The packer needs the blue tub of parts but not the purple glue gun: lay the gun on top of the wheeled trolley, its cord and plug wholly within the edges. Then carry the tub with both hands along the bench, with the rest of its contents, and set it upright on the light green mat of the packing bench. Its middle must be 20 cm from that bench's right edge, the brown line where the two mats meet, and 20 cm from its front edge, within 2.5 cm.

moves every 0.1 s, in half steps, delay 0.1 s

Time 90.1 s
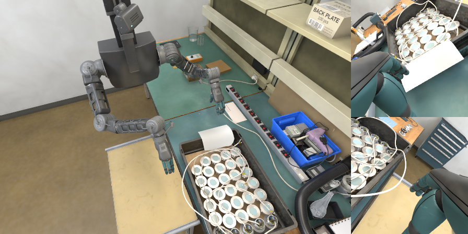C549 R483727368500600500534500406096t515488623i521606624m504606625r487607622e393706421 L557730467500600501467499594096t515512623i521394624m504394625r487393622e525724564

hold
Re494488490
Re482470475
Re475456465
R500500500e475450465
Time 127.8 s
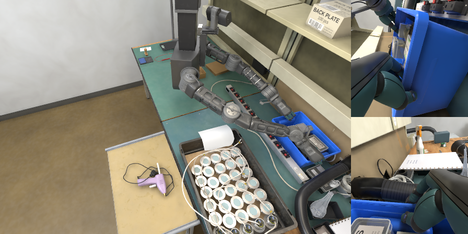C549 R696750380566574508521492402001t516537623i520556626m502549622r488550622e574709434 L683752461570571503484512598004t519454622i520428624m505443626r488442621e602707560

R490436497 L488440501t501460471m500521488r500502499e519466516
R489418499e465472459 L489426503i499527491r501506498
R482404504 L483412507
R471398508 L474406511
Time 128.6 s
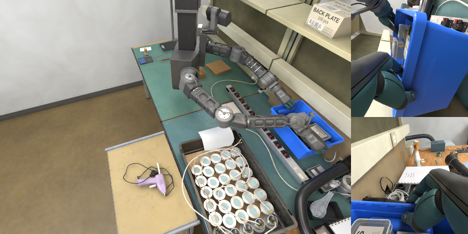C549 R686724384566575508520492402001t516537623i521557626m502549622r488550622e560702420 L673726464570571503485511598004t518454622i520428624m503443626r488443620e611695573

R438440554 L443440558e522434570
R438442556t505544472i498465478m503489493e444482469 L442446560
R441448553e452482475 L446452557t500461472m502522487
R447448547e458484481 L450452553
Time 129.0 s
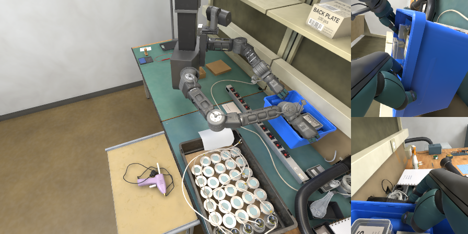C549 R675712395566574508520492402001t516537623i521557626m503549622r488550622e549699413 L662714475570571503485511598004t518454622i520428624m503443626r488443620e616686587

R455456540e463490485 L456458545
R466462532e476488490 L467466537
R480476517 L483480520t499462473
L496490507
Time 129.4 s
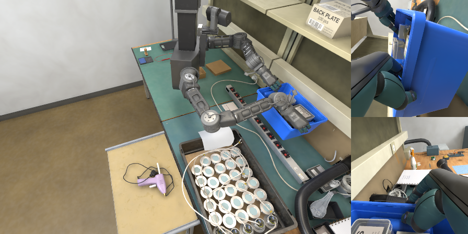C549 R665705404566574508520492402001t516537623i521557626m503549622r488550622e542697410 L652707484570571503484511598004t518454622i520428624m504443626r488443620e617682597

hold
R502492496
L504496502
B499499500
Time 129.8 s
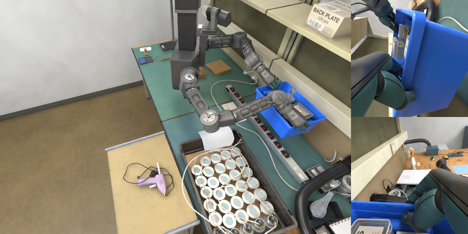C549 R664704405566575508520493402001t516537623i521557626m503549622r488550622e541696409 L651706485570571503484511598004t518454622i520428624m504443626r488443620e618681598

Lt498462473 B496497502
B491495504
Rt504543473 B486492506
B481489507
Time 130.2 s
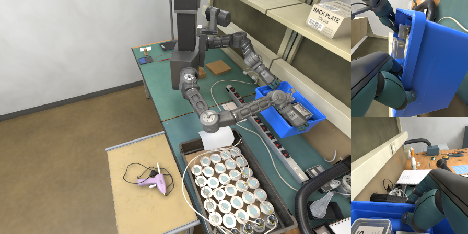C549 R663704405566574509521493403001t516537623i521557626m503549622r488550622e539696408 L649706485570571504484511598004t518454622i520428624m504443626r488443620e614681597

B476486510
B471483512
B467481514
B462479515
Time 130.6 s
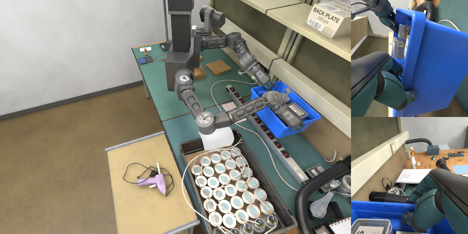C549 R657704405566575510524493403001t516537623i520557626m503549622r488550622e534696406 L642706485570571505481511598004t518454622i520428624m504443626r488443621e604681597

B457477517
Lt498462474m501523486r501504498 B453475519
B449474520
B445473521
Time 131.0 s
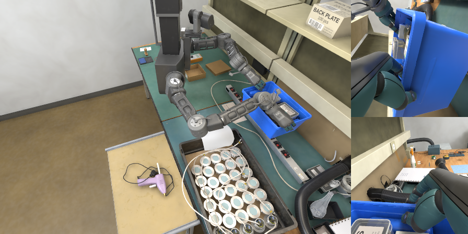C549 R645704406565575513528493404001t516537623i520557626m503549622r488550622e522696401 L626706485570571508477511597004t518454622i520428624m504443626r488443620e584681595

Lr501506497 B441472522
Ri498464477m502488492 B438471524
B434471525
B431472526
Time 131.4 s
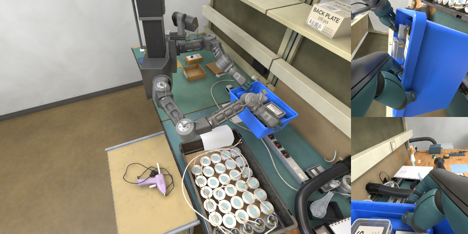C549 R629704407564575517534493406001t516537623i520556626m504549622r488550622e506696395 L605706485569571513471511595004t518455622i520429624m504443626r488443620e556681592

Rt503543473m501489493 B429472526
B427472527
B426473527
B424475528
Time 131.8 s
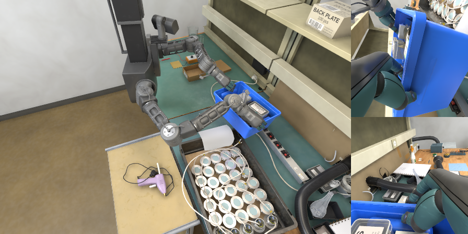C549 R606704410563575523542493409001t516537623i521556626m504548622r488550622e482696386 L576706485568571518463511592004t518455622i520429624m504443626r488443620e514681587

B424477528
B423478528
B423479527
Lm501523485r500506497 B424481527
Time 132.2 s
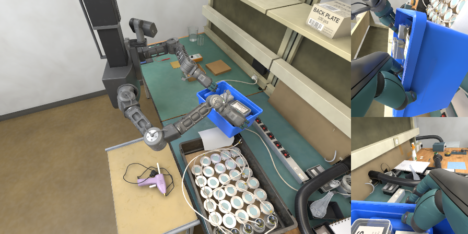C549 R583704414561575528549493413001t516537623i521556626m504548622r488550622e462696380 L547706486566571524456511589004t518455622i520429624m504443626r488443620e477681583

B426483526
B428485526
B429487525
B432488524
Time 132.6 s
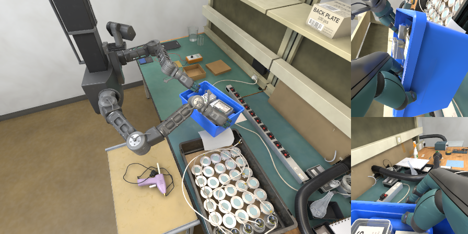C549 R564704416559575531554493416001t516537623i521556626m504548622r488550622e447696377 L523706487564571528450511586004t518455622i520429624m505443625r488443620e451681580

B435490522
B439492521
Rt503542474m502488492 B443493520
B447494519
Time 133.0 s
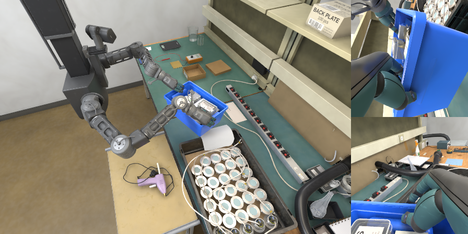C549 R543704419557575535559493420001t516537623i521556626m504548622r488550622e429696372 L498706487562572532445511583004t518455622i520429624m505443625r488443620e421681575

B451496517
B456497515
B462497514
B467498512
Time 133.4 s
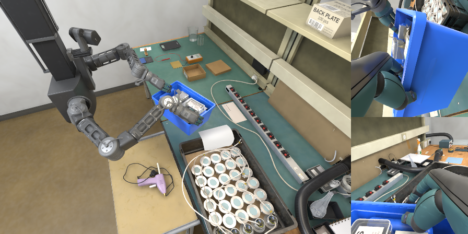C549 R527704423555575538563493423001t516536623i521556626m504548622r488550622e416696370 L479706488561572535441511580004t518455622i520429624m505443625r488443620e397681572

B473499510
B478499508
B484499506
B489500504
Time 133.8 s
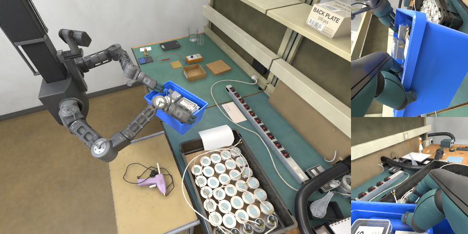C549 R518704425554575540566493425001t516536623i521556626m504548622r488550622e409696368 L467706488559571537438511578004t518455622i520429624m505443625r488443620e384681570

hold
hold
hold
hold
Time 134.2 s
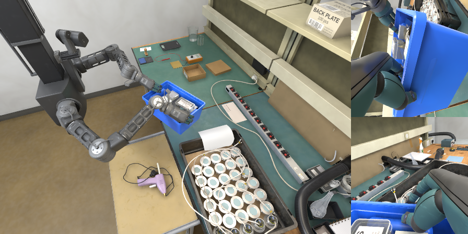C549 R516704425553575540566493425001t516536623i521556626m504548622r488550622e407696368 L465706488559571537438511577004t518455622i520429624m505443625r488443620e380681570

hold
hold
hold
Rt503542475i498463476 Lt498461473i501526491m501524484
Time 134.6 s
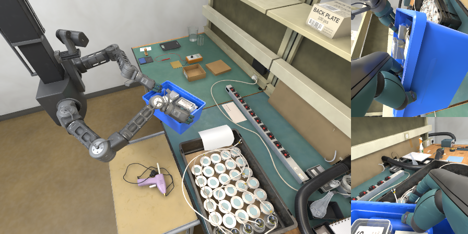C549 R516704425553575540566493425001t516536623i521556626m504548622r488550622e407696368 L465706488559571537438511577004t518455622i520429624m505443625r488443620e380681570

hold
hold
R497500514500502500500 L504502518500502500500
R496504529500504500500 L508508538500504500500
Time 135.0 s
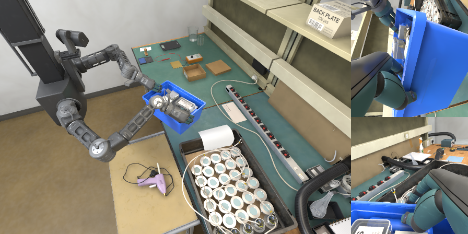C549 R516704425553575540566493425001t516536623i520556626m504548622r488550622e407696368 L465706488559571537438512578004t518455622i520429624m504444625r488443620e380681570

R493510548500506500500 L510514559502506501500
R491512556499508497500 L512514569504506502500
R488516562499510497500 L516518578502508501500
R487518568499510497500 L517520585502508501500e465514559
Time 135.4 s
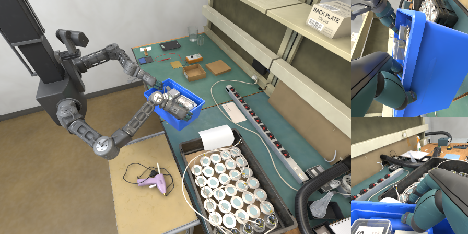C549 R514707434555575537562493422001t515536623i520556626m504548622r488550622e410698372 L467709500562571533442512581004t518455622i520429624m504444625r488444620e376685579

R486520576500510500500 L518522592502510501500e461512559
R485520580500512500500 L517522597504510502500e457510557
R485522580500512500500 L517526597503510504500e458510550
R485520580498512499500e530506563 L518524595502510501500e459508544
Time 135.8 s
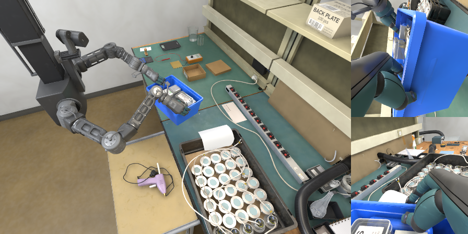C549 R511712449558575533555493417001t515537623i520556626m504548622r488550622e416700382 L470715519565571528449513585004t518455622i520429624m504444625r488444620e368689591

R485520580498510499500e529506567 L519524593502510501500
R485520582498510499500e527504570 L518524595504510502500
R484522584500512500500e523508573 L518524595504510502500
R481522585500512500500e520512578 L520526596504510502500
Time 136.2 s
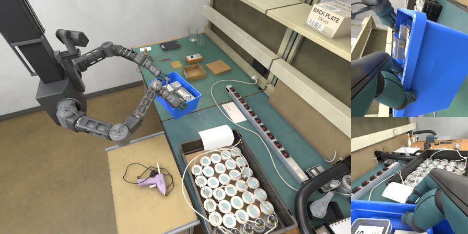C549 R508718465560575528549493413001t516537623i520556626m504548622r488550622e422702395 L473720538567571522457513589004t518455623i520429624m504444625r488444620e360691600

R483522586498512499500e517508581 L521524594504510502500
R483522586498510499500e514508586 L521524594504510502500
R483522586498510499500e509510588 L521524594502510501500
R483522586500512500500e503508589 L521524594502510501500
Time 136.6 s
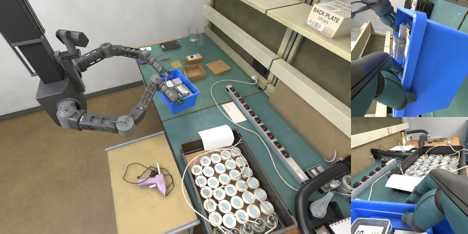C549 R504724483563575522540493409001t516537623i520556626m504548622r488550622e426705416 L477727559569571516465513593004t517455623i520429624m504444625r488444620e353697605

R483526586500512500500e500504592 L522528592504510502500
R484532584498510499500e494510594 L521534590504510502500
R486542576498510499500e487516586 L520544578504508502500
R488554563498508499500e485518573 L516556565504506502500
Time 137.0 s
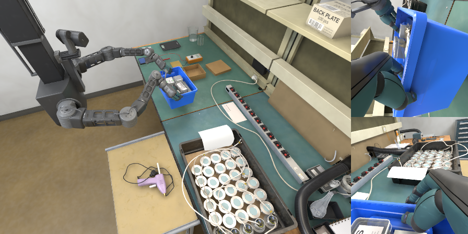C549 R501731499564575517533493406001t516536623i520556626m504548622r488550622e425707434 L480734577570571510473513595004t517455623i520429624m504444625r488444620e354705604

R491560543i498462475e487522552 L514562543504504500500t498460472i501524492
R495560527498502499500e488522532 L510562523
R498556512500502500500e491522518 L508556506504500502500
R499544506 L506548501
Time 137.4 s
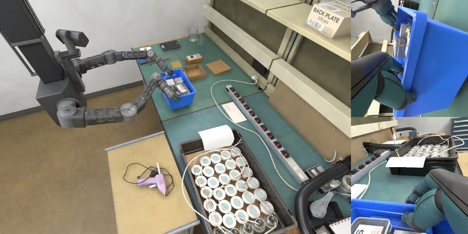C549 R500744505565575514529493405001t516537623i520556626m504548622r488550622e422712442 L481747584570571508476514596004t518456623i521430624m504444625r488444620e355711601

R500532504 L506534497
R501522503 L506524497
R502508501 L505510494
hold
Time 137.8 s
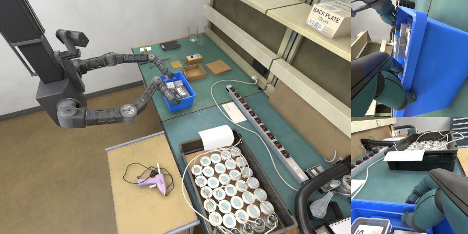C549 R499750506565575514529493405001t516537623i520556626m504548622r488550622e421714443 L481752584571570508476514596004t518456623i521430624m504444625r488443620e356714600

L505502496
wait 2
R504500502t500523490i499479490m501493496 L506504497505498503500t497477488i500512497m501513493r500503499
Rt500501500i500499500m500499500 Lt500501500i500501500m500501500r500501500
Rt500498500i500502500m500502500r500502500 Lt500502500i500498500m500498500r500498500
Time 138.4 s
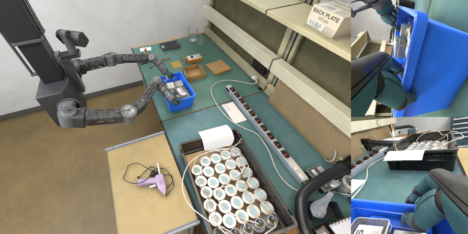C549 R499750506565575514529493405002t516536623i521558626m503549622r488550622e421714443 L481752584571570508476513596005t518457623i521430624m504444625r488443620e356714600

Rt500496500i499504500m500504500r500505500 Lt500503500i501495501m500496500r500496500
Rt500491500i499509499m499513501r500517500 Lt498516500i501487501m500486499r500492500
Rt500482500i500519498m500525501r500521501 Lt497530500i501474501m500477499r500484502
Rt499486501i500516499m500521502r500515500 Lt497526501i500474500m500482500r500485502
